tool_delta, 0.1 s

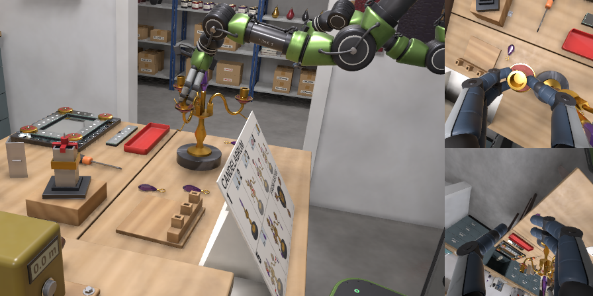R 289 287 1531, -36 91 19, 43 35 -83, 38, tips 0 -28 146, 12 27 146, -12 27 146. L -76 348 1152, -32 92 -21, -10 18 98, 20, tips 0 20 145, 12 -19 146, -12 -17 146. Base. Camera 602, 3 39 92, 100 -9 0

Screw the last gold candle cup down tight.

R500500500500500500499t500501500i500500500m500500500 L500500500473515569485t500492497i500508498m500506498
